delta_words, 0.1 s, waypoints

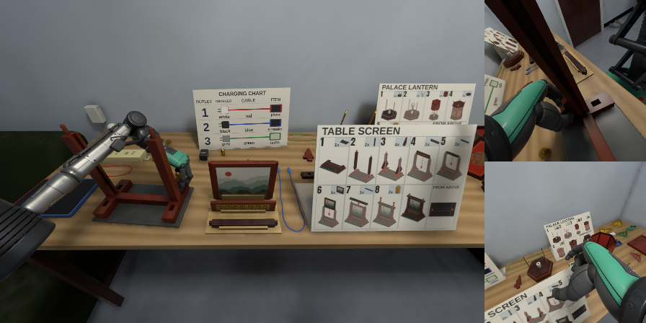R 541 85 344, -44 77 47, 71 -2 70, 46, tips 15 5 124, 15 88 125, 6 44 74, -10 40 66, -22 39 60. L -204 412 382, 1 97 -23, -100 3 7, 7, tips 16 -33 124, 25 -54 126, 6 -55 125, -10 -43 56, -22 -42 51. Base. Head 0 30. Camera 1275, 0 63 78, 100 0 0

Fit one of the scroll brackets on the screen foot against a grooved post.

R right 0 close 6t500504500i500496500m500500500r500500500l501500499 L right 0 tipaway 0 close 7t500499500i500501500m500501500r500500500l501501501 B500500500 E498500
